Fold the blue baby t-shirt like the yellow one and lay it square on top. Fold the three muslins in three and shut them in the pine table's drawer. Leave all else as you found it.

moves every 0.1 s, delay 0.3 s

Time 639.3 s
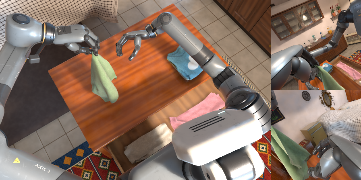C568 R488711373462541417409500542038t517520624i526574625m506574624r485574621e590703338 L464664348542591493413538468000t515452620i524446624m506443625r487450621e423614262

hold
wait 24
R500501498499502501500
R500502494499504501500i500499500m500499500r500499500e509503495
R500504490498505501500
R499505487497506502500t500501500m500501500r500499500
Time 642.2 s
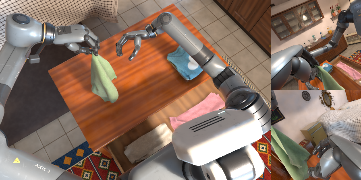C568 R488711373461541417409500542038t517520624i526574625m506574624r485574621e590703338 L464664348542591493413538468000t515452620i524446624m506443625r487450621e423614262

R497505483496509503500i500499500m500499500r500499500
R496506480496511503500m500500501r500499500
R495507479496510502500t500505499i500497500m500498500
R493506480497508502500t500501500i500499500
R491506481498506502500
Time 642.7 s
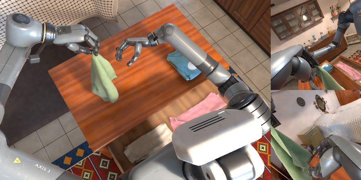C568 R486713366449535421416500554037t517520624i526573625m506573625r485573621e596707331 L464664348542591493413538468000t515452620i524446624m506443625r487450621e423614262

R489507483i500501500
R490507486500502500500
R491505490
R493504492500501500500
R496503495
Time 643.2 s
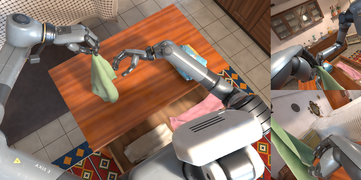C568 R481716356440531426423500563034t517521624i526572625m506572625r485573621e600712321 L464664348542591493413538468000t515452620i524446624m506443625r487450621e423614262

R498503497
hold
hold
hold
hold
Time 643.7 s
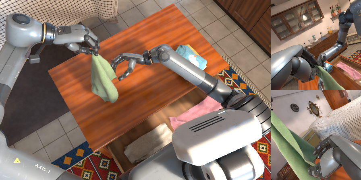C568 R478717353439531427424500564034t517521624i526572625m506572625r485573621e599713319 L464664348542591493413538468000t515452620i524446624m506443625r487450621e423614262

hold
R499502498t500502500i500499500m500499500r500499500
R498502496t500505499i500497500r500496500
R497503495t501516496i499491498m500496499
R497504495t500505500i500496500m500495500r500496500
R497503495i500497500r500496500
R497502495t499497501i500501500m500501500r500495500
R498502497t501511497i499493498m500497499r500496500
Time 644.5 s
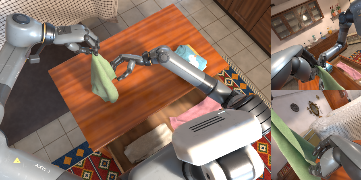C568 R478718352438531427424500565025t517528623i525568624m506570624r485569621e599714318 L464664348542591493413538468000t515452620i524446624m506443625r487450621e423614262

R499502499t500502500i500497500m500495500r500497500
Rt501508498i500496499m500497499
Rt499495502i500503502m500500501
Rt500499500i500501500m500500501r500497500
Rt500508498i500495499m500497500
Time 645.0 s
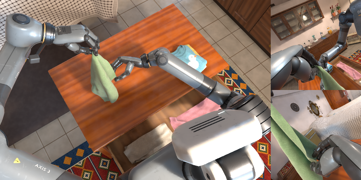C568 R476718350439531427424500565012t518535622i525562623m506565624r486563621e598714318 L464664348542591493413538468000t515452620i524446624m506443625r487450621e423614262

Rt500500501i500497500m500496500r500498500
Rt500505499i500497500m500498499
Rt502515494i499492497m500495498r500497500
Rt500499500i500501500m500499500r500498500
Rt501506498i500497499m500497499r500496500
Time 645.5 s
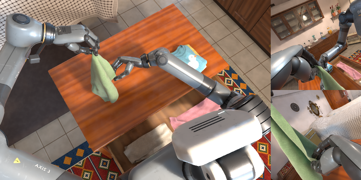C568 R476718350439531427424500565007t517537622i525560624m506561624r486560621e598714318 L464664348542591493413538468000t515452620i524446624m506443625r487450621e423614262

Rt502516493i499490496m500495498
Rt503524489i499486495m500493497
Ri499486494m500493497
Ri499485494m500492497r500499500
Rt503523488i499484494
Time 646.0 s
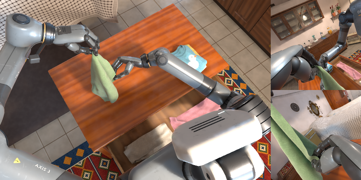C568 R476718350439531427424500565000t518543621i524557623m506559623r487556621e598714318 L464664348542591493413538468000t515452620i524446624m506443625r487450621e423614262

Rm500491497r500498500
Ri499483493
Ri499482493m500494498r500498500
Rt504521489
hold
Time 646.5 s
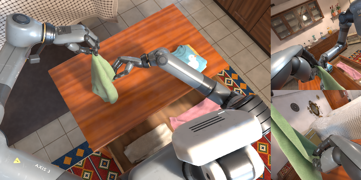C568 R476718350439531427424500565000t516546620i525558624m506555623r487554621e598714318 L464664348542591493413538468000t515452620i524446624m506443625r487450621e423614262

Rt505522489m500494498r500499500
hold
Ri499482492m500493497
Rt505522489r500499500
hold
